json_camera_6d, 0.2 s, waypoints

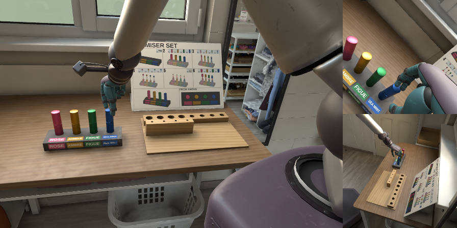R -192 -19 743, -9 85 51, -44 -49 75, 34, tips 15 22 124, 24 71 125, 7 71 126, -10 40 66, -21 39 59. Camera 479, 7 -88 -47
{"arm": {"position": [-0.192, -0.019, 0.743], "rotation": [-0.893, 0.160, -0.421, -0.442, -0.494, 0.749], "gripper": 0.034, "thumb": [0.015, 0.022, 0.124], "index": [0.024, 0.071, 0.125], "middle": [0.007, 0.071, 0.126], "ring": [-0.010, 0.040, 0.066], "little": [-0.021, 0.039, 0.059]}}

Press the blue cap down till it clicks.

{"arm": {"position": [-0.191, -0.011, 0.744], "rotation": [-0.893, 0.161, -0.420, -0.441, -0.492, 0.750], "gripper": 0.035, "thumb": [0.015, 0.022, 0.124], "index": [0.024, 0.072, 0.125], "middle": [0.007, 0.071, 0.126], "ring": [-0.010, 0.040, 0.066], "little": [-0.021, 0.039, 0.059]}}
